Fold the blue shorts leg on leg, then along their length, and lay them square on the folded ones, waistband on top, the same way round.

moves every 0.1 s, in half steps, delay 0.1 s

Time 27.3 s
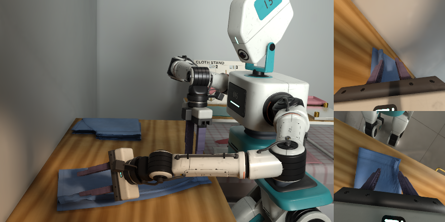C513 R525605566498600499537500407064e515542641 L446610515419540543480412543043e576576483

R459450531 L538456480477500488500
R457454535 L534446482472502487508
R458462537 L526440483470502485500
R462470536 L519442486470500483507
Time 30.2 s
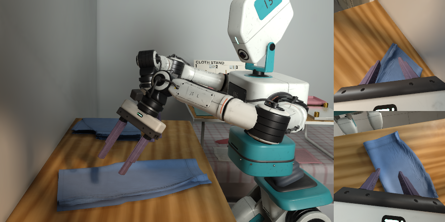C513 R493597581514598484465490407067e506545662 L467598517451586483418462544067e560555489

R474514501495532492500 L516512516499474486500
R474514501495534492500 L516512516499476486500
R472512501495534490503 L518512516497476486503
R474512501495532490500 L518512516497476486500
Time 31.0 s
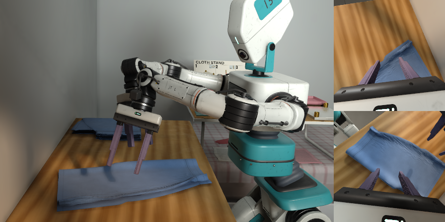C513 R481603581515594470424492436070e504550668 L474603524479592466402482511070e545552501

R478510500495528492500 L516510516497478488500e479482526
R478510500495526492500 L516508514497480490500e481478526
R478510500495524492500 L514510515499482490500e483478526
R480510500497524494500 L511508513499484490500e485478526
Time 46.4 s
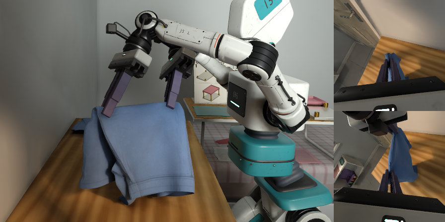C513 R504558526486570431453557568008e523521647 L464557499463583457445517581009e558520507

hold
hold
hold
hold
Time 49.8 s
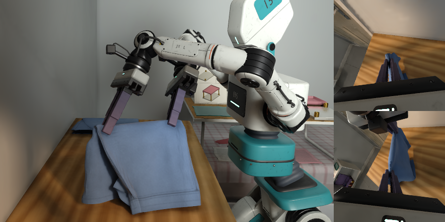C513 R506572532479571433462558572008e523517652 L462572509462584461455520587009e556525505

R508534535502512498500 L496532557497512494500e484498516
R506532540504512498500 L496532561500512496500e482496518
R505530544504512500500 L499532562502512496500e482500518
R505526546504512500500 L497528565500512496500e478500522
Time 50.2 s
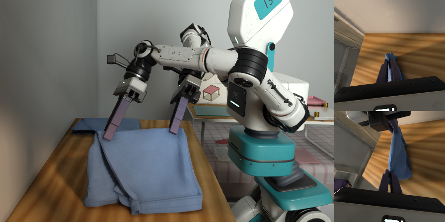C513 R507581540473572436470557577008e528510656 L462581523462585463464523590009e551525509

R505522546504512498500 L497522567500512496500e477498527
R503518546506510497500e524474516 L497516565500510496500
R503514544506508499500e522476518 L498514561500510496500
R502510542504508500500e516482520 L498510557500508496500
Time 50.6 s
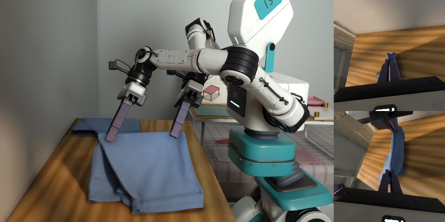C513 R508585549469574440476555580008e532506659 L461585535462586465472525593005e547524514

R502506540502508498500 L498506553500508496500
R502502534502506498500 L499502544502506498490
R503502526504504500500 L500502534502504500500
R501500514 L500500518500504500500
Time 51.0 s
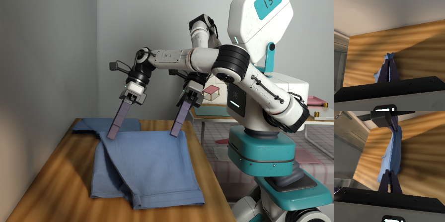C513 R508586558467575443481554582008e535503664 L461586547462587468478526594005e543524519

R501500506500502500500 L499500506
hold
hold
hold
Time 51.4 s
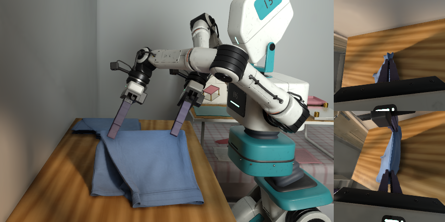C513 R509587560466576444482553583008e536502665 L461587549462587468480526594004e542524521

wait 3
R501508508 L499506510498500498500
R502516518500502498500 L500514522496502496500
R501520526 L499522532496502496500
R499524532502502498500 L498526534494502497500
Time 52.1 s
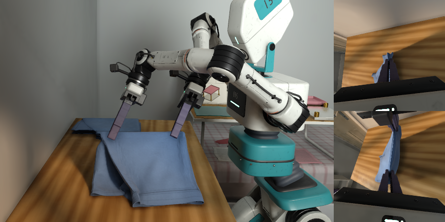C513 R509589562466576444483553583008e536502665 L461589553463587467481528594004e541524523

R500530536502504498500 L498530540492504497500
R500534540 L499534546492504497500
R502538542500504498500 L499538550492504497500e475508551
R501542546e476514525 L500542552492504497500e474510557
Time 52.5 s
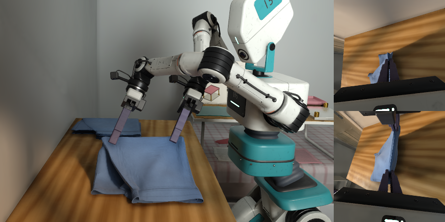C513 R509596570465576445485553583008e538500668 L460596562465586462483534593004e535526531

R499542546502504498500e459524533 L500542554490504497500
R499544546 L498544555490504497500
R501544546502504500500e452540537 L497542551490504499500
R501542546500504500500e439558549 L497542549490504499500
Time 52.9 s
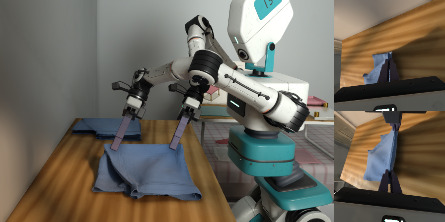C513 R509605581465577447487553584008e532504673 L460605574465583457487541590004e529530544

R499542542500504500500e443560548 L497542547490504499500
R498540538e452558541 L499538544490504499500
R500534534500502498500e462556538 L500534538490504499500
R499530532e470552537 L499530532492502499500
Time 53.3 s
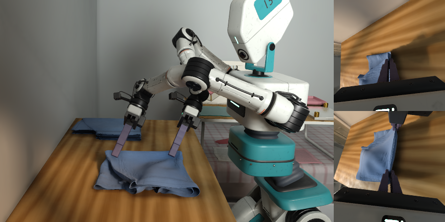C513 R508614589464577447489553584008e519517684 L460614584465580451489549587004e525536557

R501526526502502500500e477544529 L499526528494502499500
R500522520 L498520522496502498500
R499512512500502500500 L499510510e493520513
R500504504 L500504502498500500500
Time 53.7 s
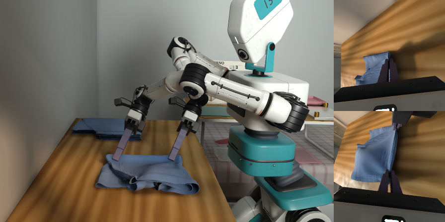C513 R508619595463577448490553584008e514527690 L460619589465578448491553585004e524542566

hold
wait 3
R500500500500500500510 L500500500500500500512
hold
hold
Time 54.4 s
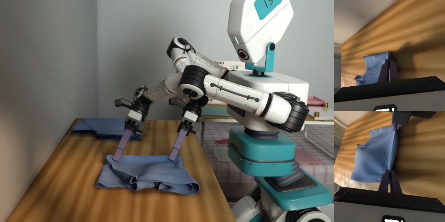C513 R508619595463577447490553584008e514528691 L460620589465578447490553584004e524543566

hold
hold
R500500500
R500500500500500500514 L500500500500500500514
L500498500
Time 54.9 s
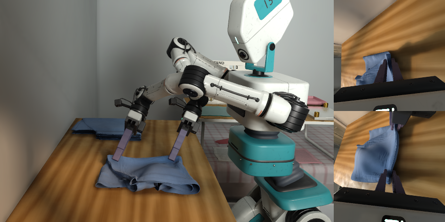C513 R508620595463577447491553584028e514528691 L460620589465578447491553584026e524543566

R500496502 L500496502
R503490506 L502490504
R507484509 L507484509
R510476515 L510476515
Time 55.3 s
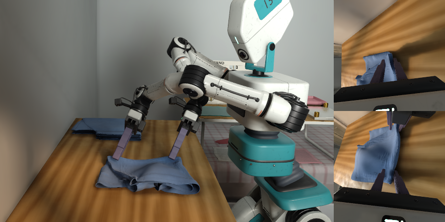C513 R509619595463577447491553584032e514527692 L460619590465578447491553584030e524543566

R512466519 L512466521
R517456524e537460530 L517456526
R514456523502500500500e542458532 L513456511504500500500
R508466519504498498500e537468528 L504466481510498499500
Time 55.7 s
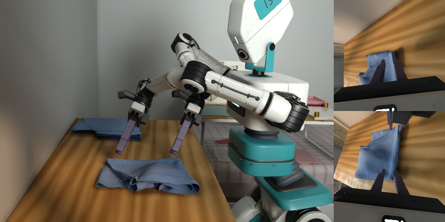C513 R511611599463577447491553584032e520521697 L463611594465578447491553584030e525539568

R502472516505496493503e535474526 L495476456514498499503
R500468516505496493500e537474528 L492474447518498496500
R502464518505496493506e538478532 L491466439522496496506
R502460522505496493500e534488537 L493462430524496495500
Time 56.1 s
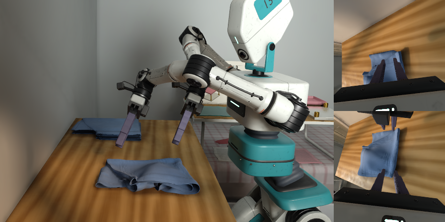C513 R513603604467580449490551586038e530514706 L462603585467584457490542590036e527532551

R501456524507496491500e529498541 L492462426526496497503
R501454526507496491500e520508540 L490458423526496497500
R503454524507494491504e514514537 L490458423526496495500
R503456524507494491500e511514529 L490458425526496495500
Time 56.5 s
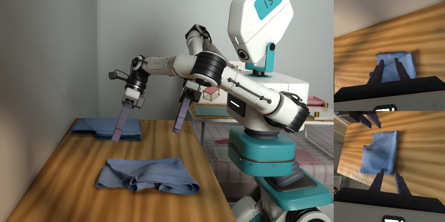C513 R513594609473583452491548587038e535514713 L461596571470591471489526596039e532530535

R503460524507496491500 L491462431524496497504
R502462522507496491500 L491464437522496498500
R502466518505496493503 L492468445520498496500
R502472516503496494500 L493474452516498496500
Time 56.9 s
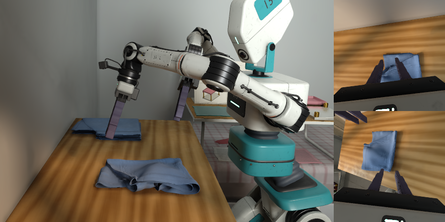C513 R513585614480587455490544589042e537517718 L459587555473595488486508599043e538531520

R501480512 L496482466510498499500
L499492486
R498498500502500500500
hold
